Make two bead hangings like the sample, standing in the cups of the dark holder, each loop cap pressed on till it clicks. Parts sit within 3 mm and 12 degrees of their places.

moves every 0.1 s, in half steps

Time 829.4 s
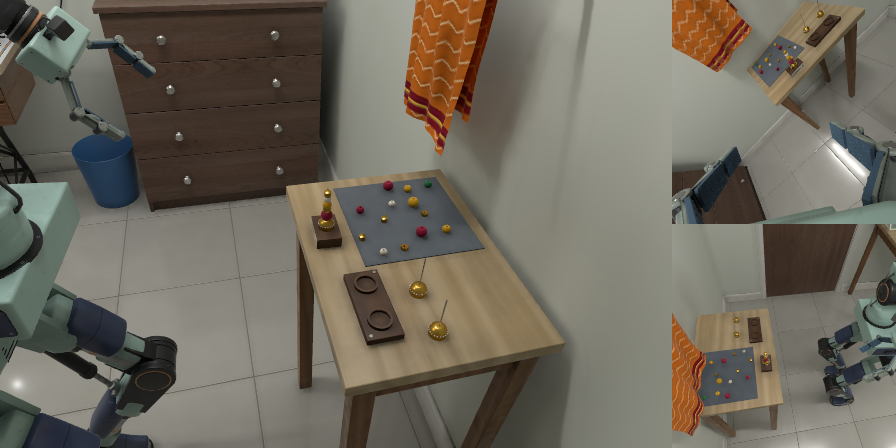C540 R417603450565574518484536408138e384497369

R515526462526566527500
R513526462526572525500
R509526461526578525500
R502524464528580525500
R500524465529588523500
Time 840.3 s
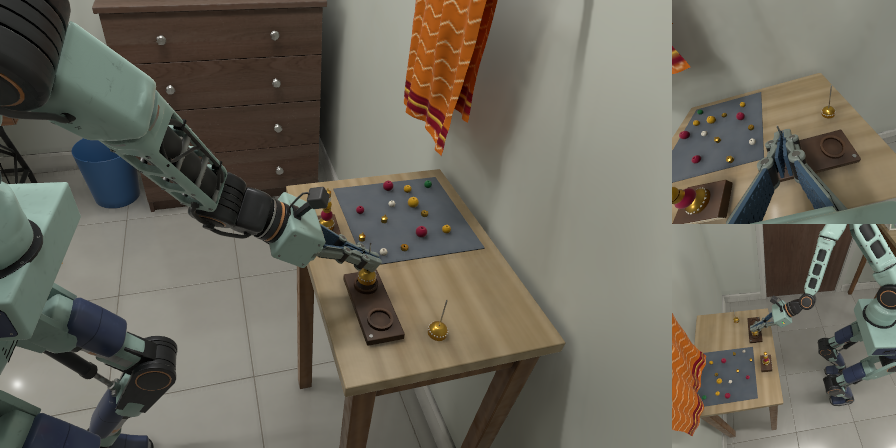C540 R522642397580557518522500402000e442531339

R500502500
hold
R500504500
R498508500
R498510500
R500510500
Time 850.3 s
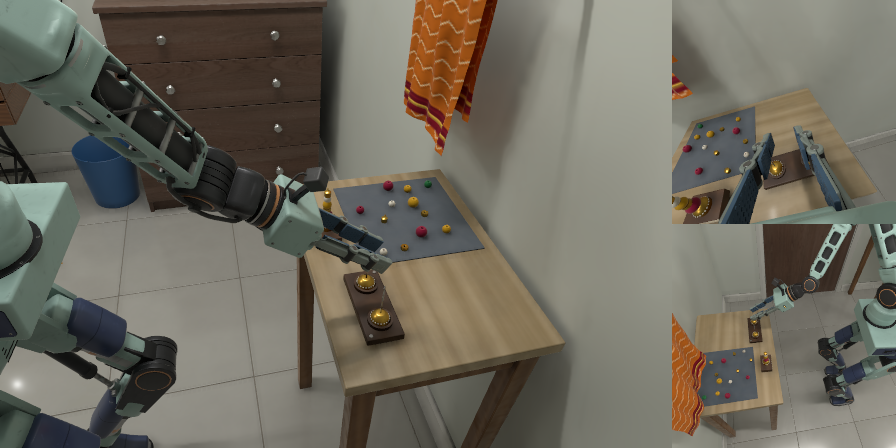C540 R523627389581556517520500402037e427518341

R544518587500484500500
R543526582500484500500
R543534580500484498500e563546523
R543540580500484498500
R542544576500484498500
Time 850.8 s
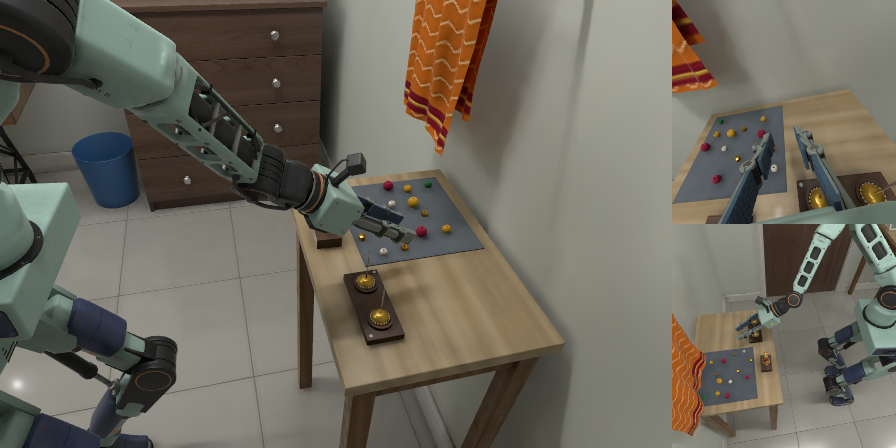C540 R535634412578556529535500406037e444529347

R540546574500484500500
R537546567500486500500
R533540558
R527534545500496498500
R521524534
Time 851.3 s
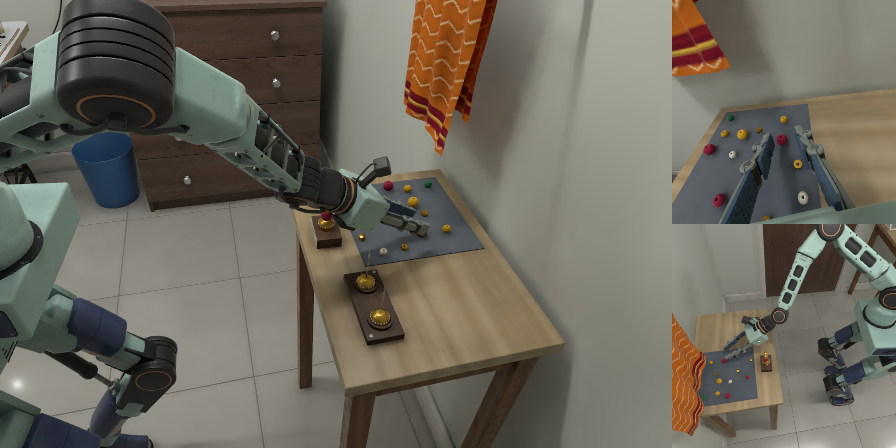C540 R545645430575555537544500410037e458544354

R513516520
R507508509
hold
hold
hold
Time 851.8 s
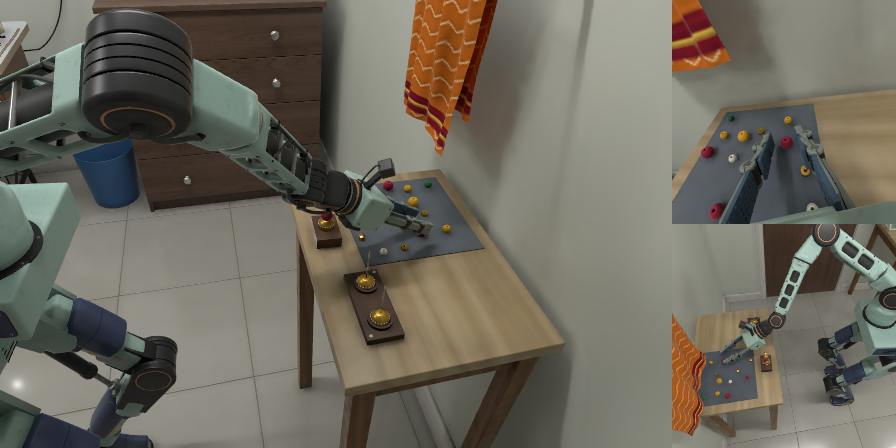C540 R547648433575555537544500410037e460547356

R506508503
R511518506
R511526506
R509526506
R508518503
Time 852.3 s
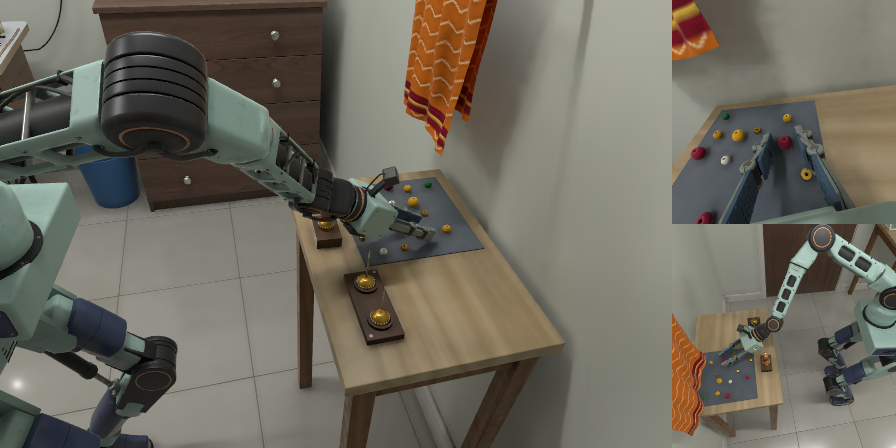C540 R550653434575555537544500410037e462552357

R504510503
hold
hold
R500500500500500500482
hold
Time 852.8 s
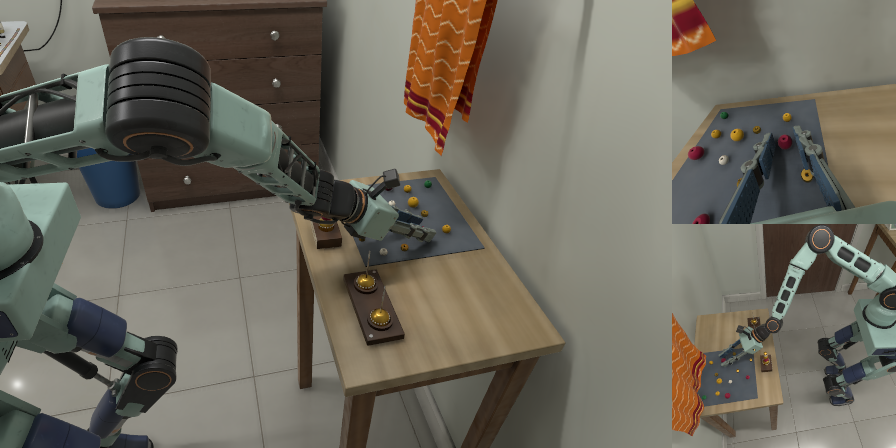C540 R550654434575555537544500410029e463553357

hold
hold
R500498500
R498490500500500500496
R495480495
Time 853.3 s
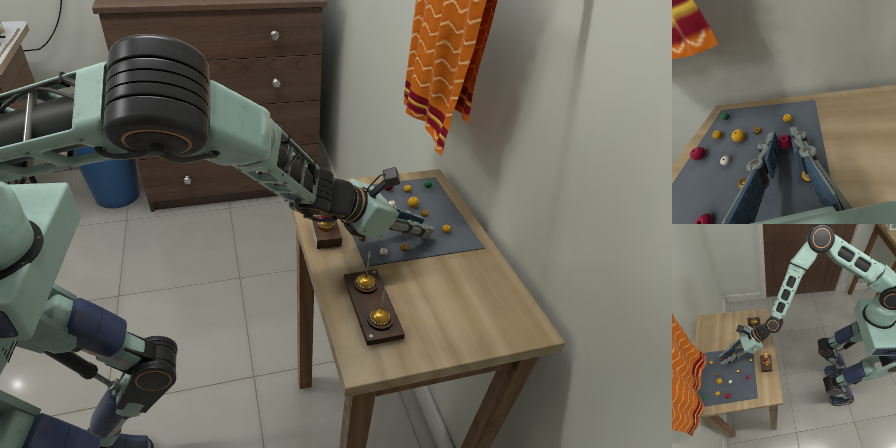C540 R550652434575555537544500410022e463552357

R489468482500502500500
R481460468500504502500e474452487
R474456449500510502500e466444482
R471456432500516500500e459442477
R469456422500518500500e453442476
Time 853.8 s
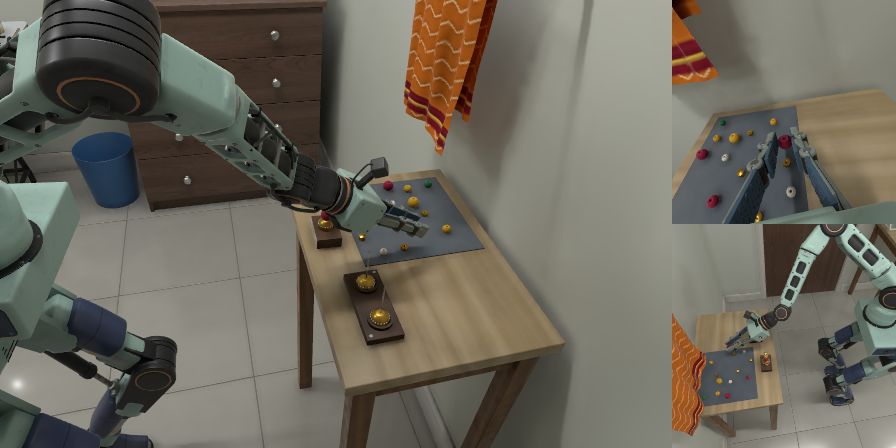C540 R543641421578555530536500407022e455539353

R467456419502518500500e449442477
R467456417500518500500e445444479
R466458415500520500500e442446480
R466460415500520500500
R466460415500520500500
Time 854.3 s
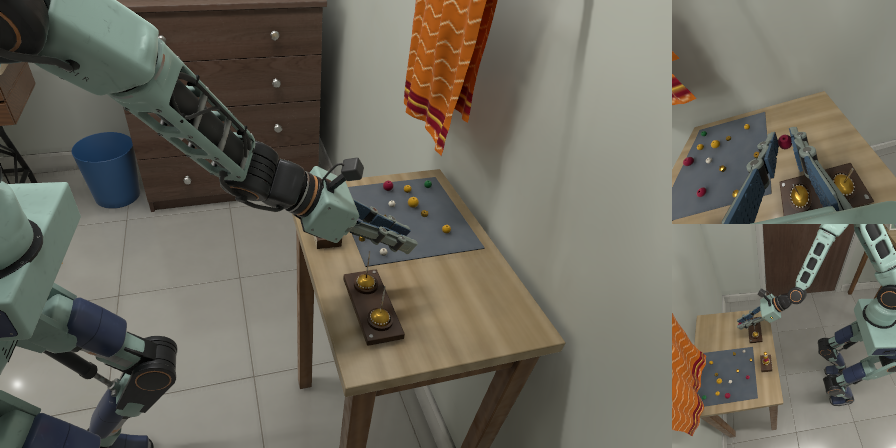C540 R533629398582555516519500402022e439524347

R467464417500518500500
R469468422500516500500
R473478433500512500500
R479490446
R488500465
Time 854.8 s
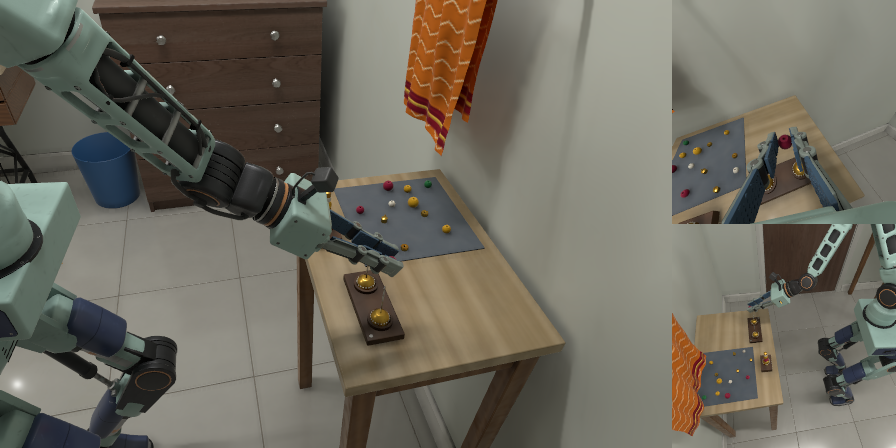C540 R525623380583555508509500400022e425515343

R491504478
R496506489
hold
hold
hold
R500510500
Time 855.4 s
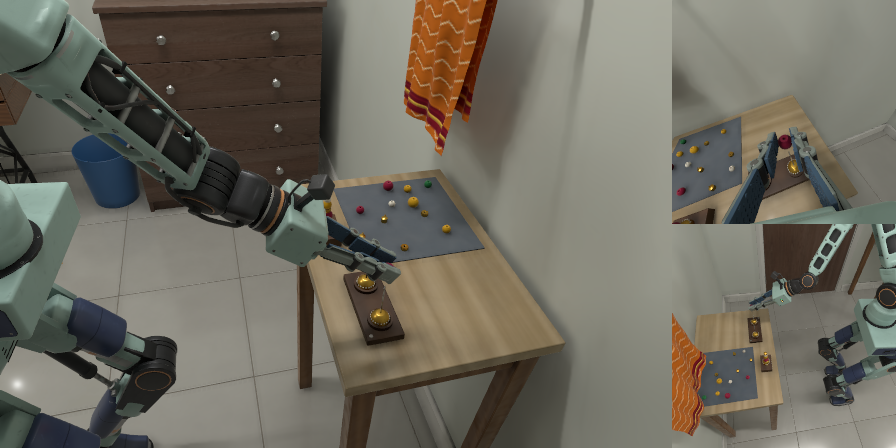C540 R525624378583555508509500400022e424516341

R500520500
R500522500
R498518502
R500514502
R500512500
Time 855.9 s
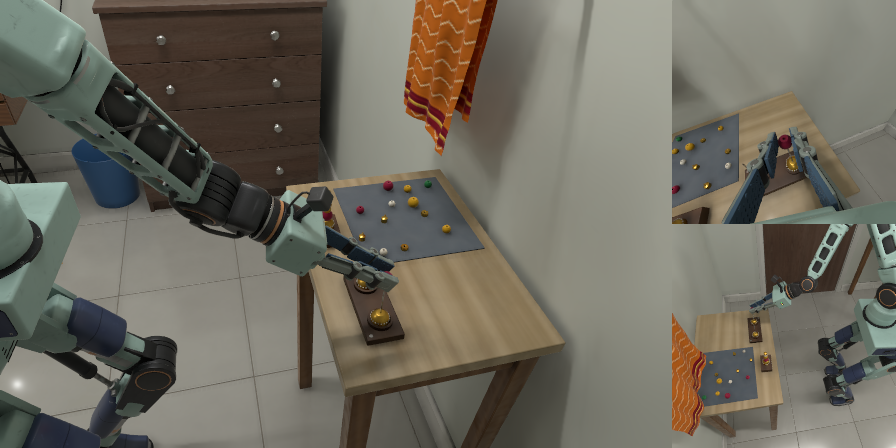C540 R525629378583555508509500400022e428520338

R500510498
R500510500
R500512500
R500518500
R500524500
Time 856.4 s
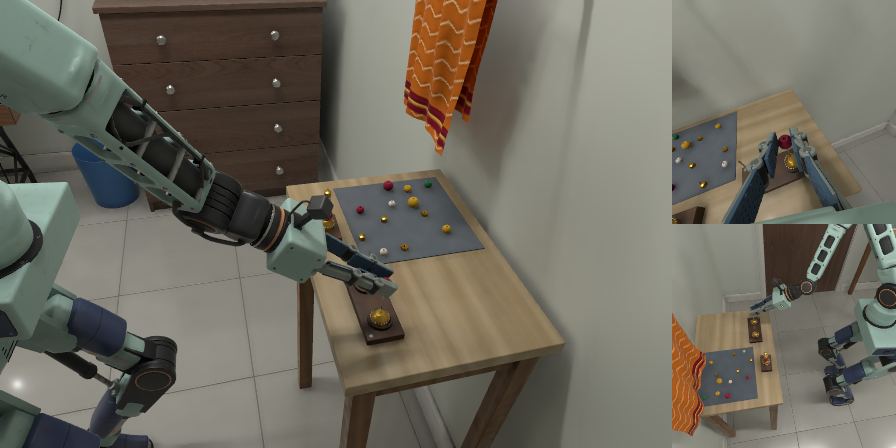C540 R525633378583555508509500400022e431523337

R500532500
R500538500
R498544502e532534491
R498540502e527530494
R500530500e519526493
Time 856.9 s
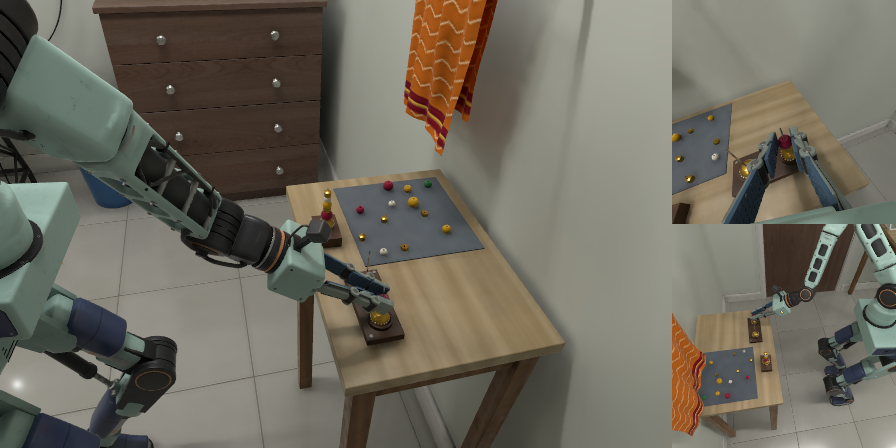C540 R525643378583555508509500400022e438531333

R500520498
R500514498
hold
hold
hold
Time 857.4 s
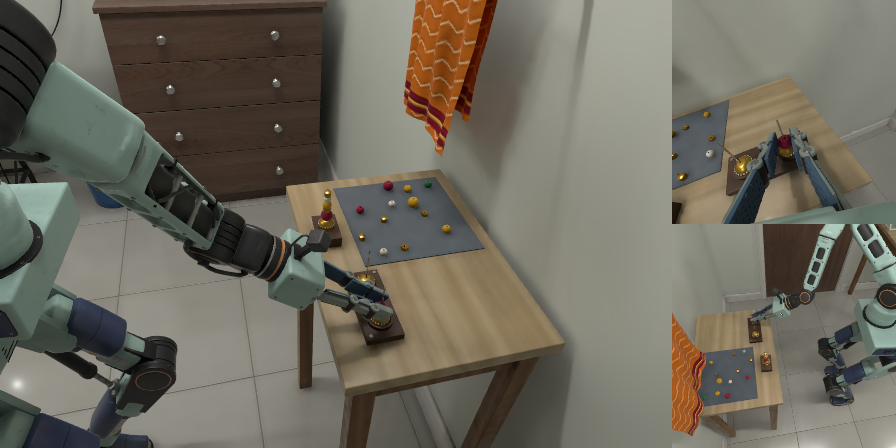C540 R525646378583555508509500400022e440534332

R500500500500500500514
hold
hold
hold
hold
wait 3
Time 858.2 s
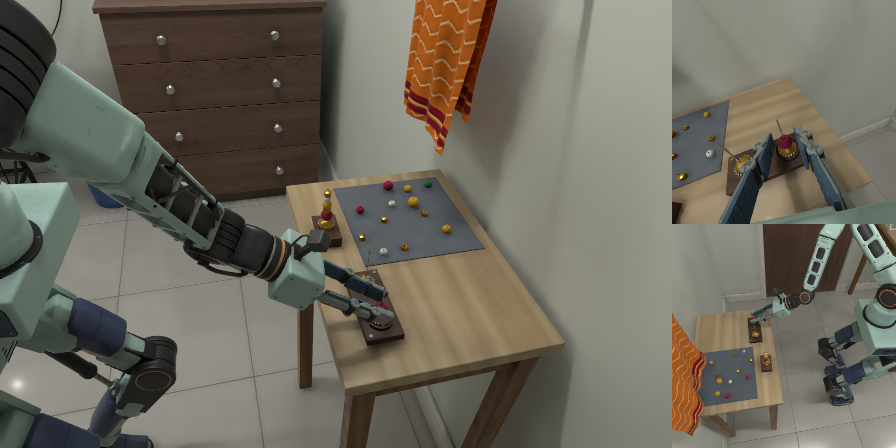C540 R525646378583555508509500400036e440534332

R488490500500500500493
R474480498
R458466497
R453452502500498500500
R465428516500494500500
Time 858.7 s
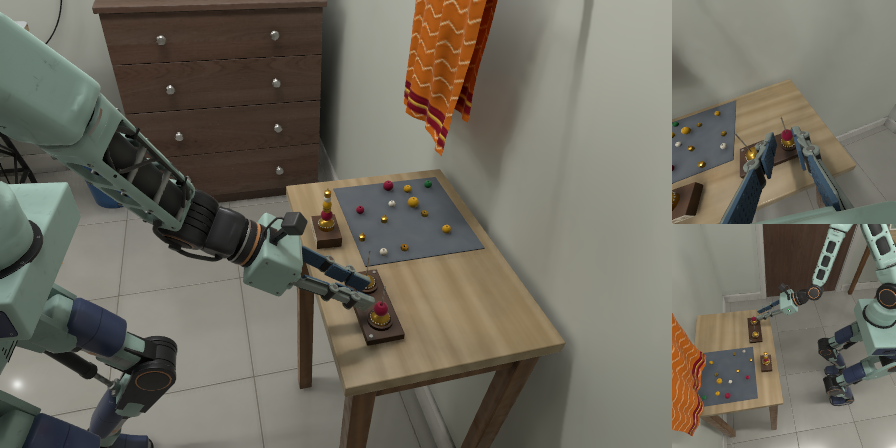C540 R515637378583555509510500401029e432526333

R483410532500490500500
R505404545500488502500
R521410554500488502500
R535430567500488500500
R544458576500488500500
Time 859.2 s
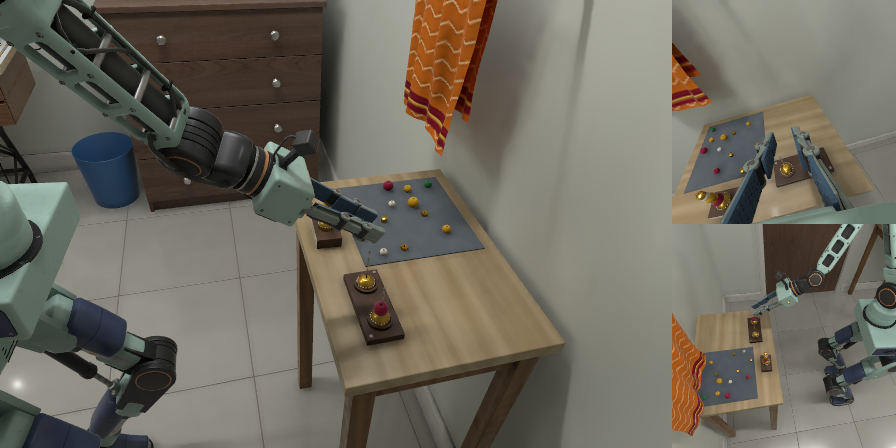C540 R520615393581556517521500402029e416508348

R546510577500488500500
R541558570500488500500
R535588559500488500500
R530596552500488500500e604582487
R528596551500488500500
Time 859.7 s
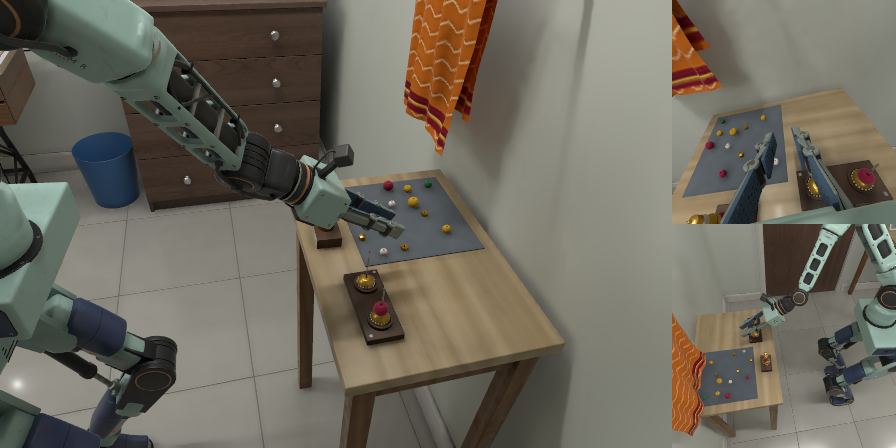C540 R529630409579556525531500405029e438523349

R528588551500488500500
R526572549
R525552543
R519532532
R514522523
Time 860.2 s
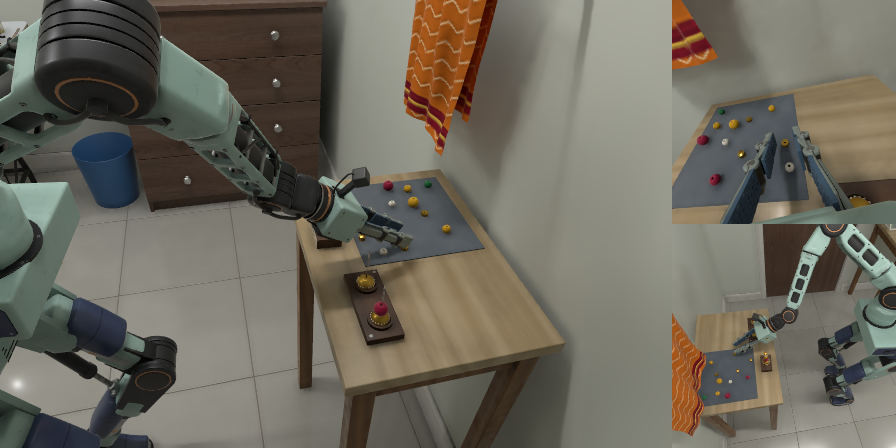C540 R537646421577556529536500407029e455539352

R506510511
hold
R500500500500498500500
hold
hold
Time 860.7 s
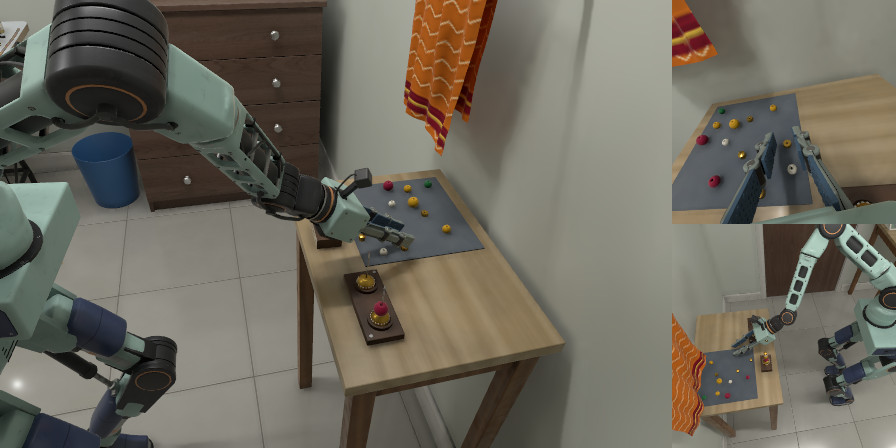C540 R538648423577556530536500407029e456541353

R504510501
R510522504
R513528504
R511524506
R507516505
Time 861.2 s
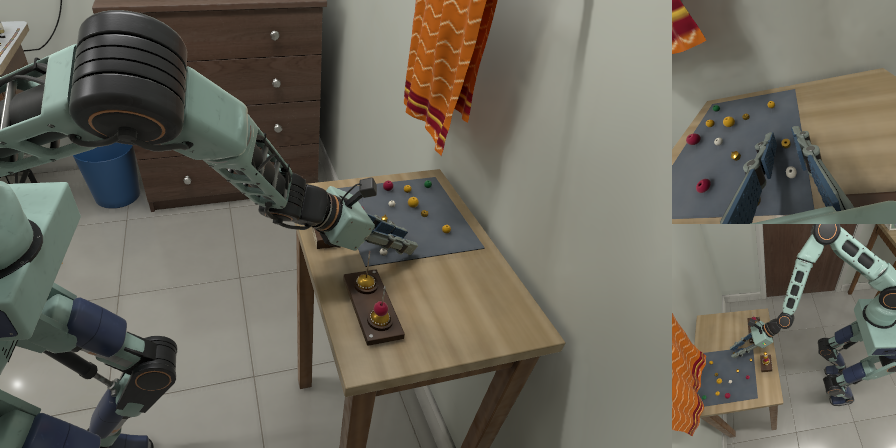C540 R540653424577556530536500407029e459546354

R504512503
hold
hold
hold
R500500498500500500482
hold
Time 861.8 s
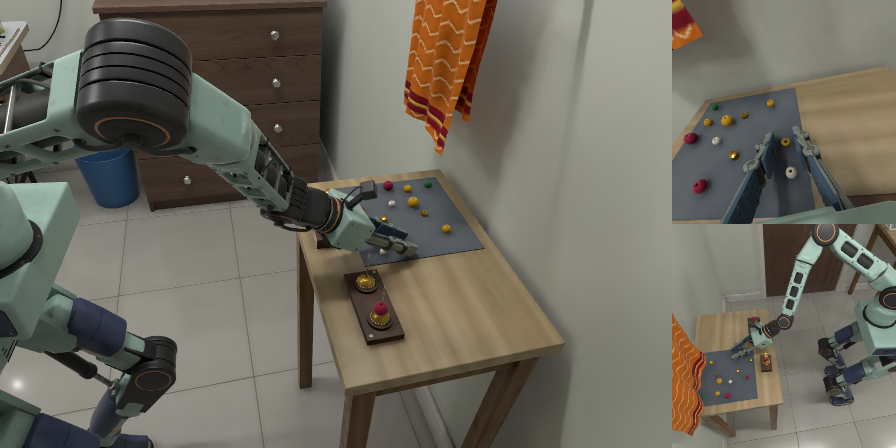C540 R541654424577556530536500407028e460548354

R500500500
hold
hold
hold
R500494500500500500495
R500484500
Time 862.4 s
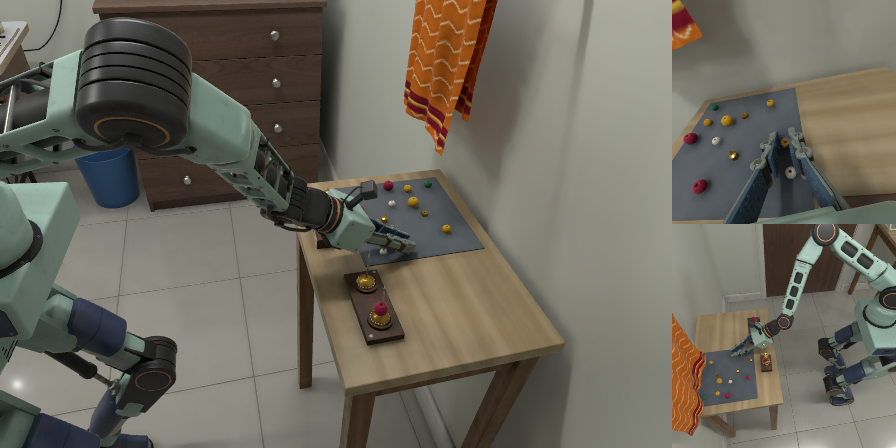C540 R541654424577556530536500407015e460547354

R497472491500502500500
R493460479500504500500
R488450462500506500500
R482448440500512500500e453438488
R478446423500516500500e446436485
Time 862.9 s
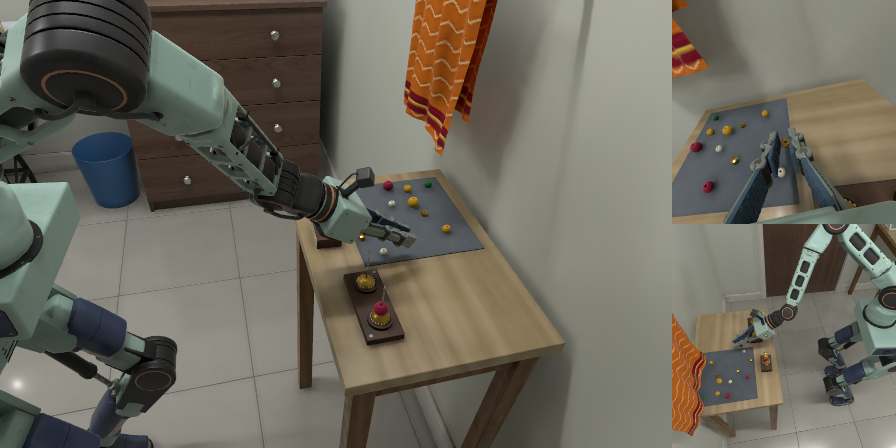C540 R538643415579556526531500405015e451536351

R475450419500516500500
R474452414500518500500
R474452412500518500500
R474454414500516500500
R475458417500516500500
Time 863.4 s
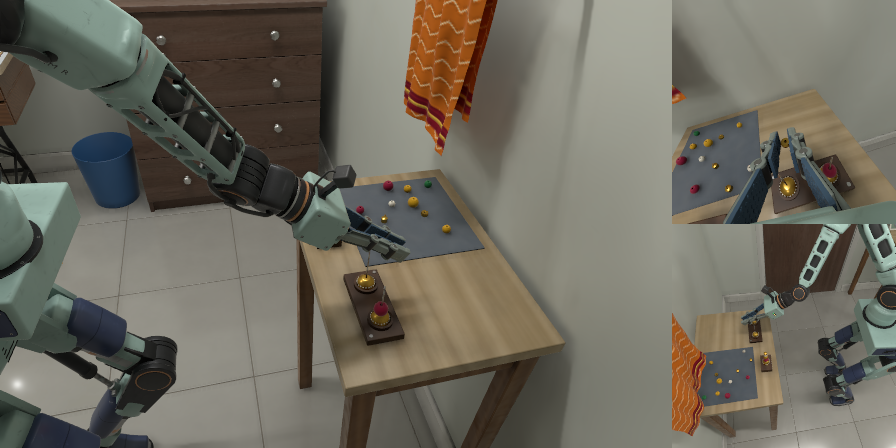C540 R530630392582556513516500401015e434521346

R478468425500514500500
R480484438500508502500
R486494453
R491502470
R494506485
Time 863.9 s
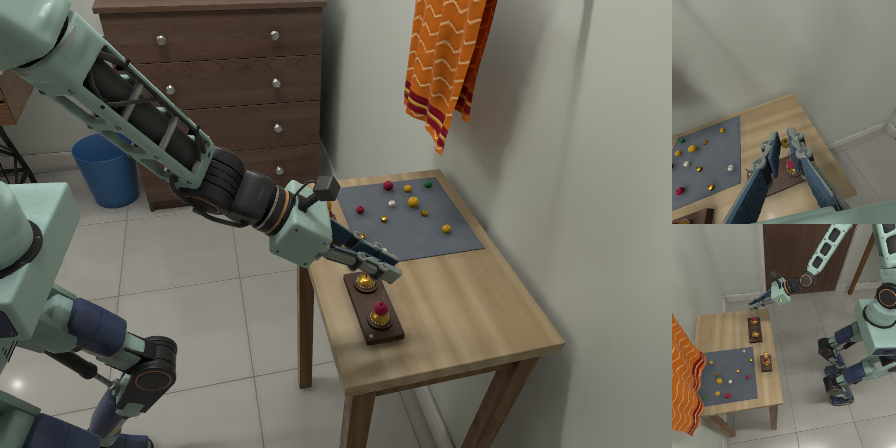C540 R525625377582557508509500400015e424516342

R499504494
R500500498
hold
hold
R499510506
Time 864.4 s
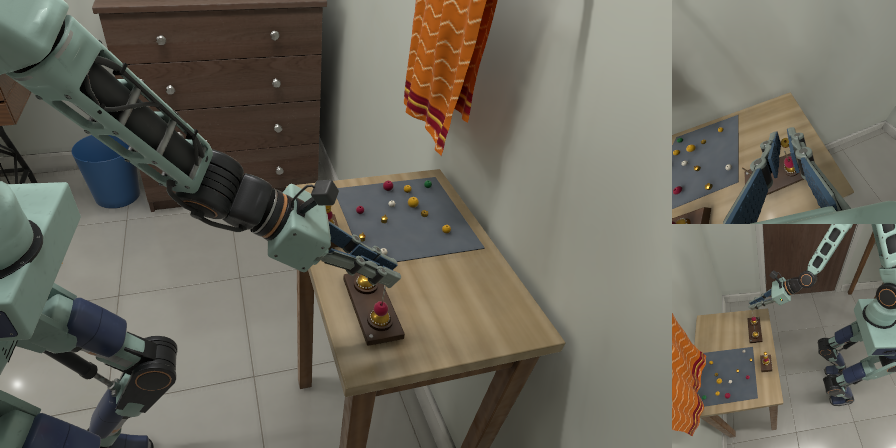C540 R525626376582557508509500400015e424516341

R498518510
R499520508
R499516506
R500512502
R500510500
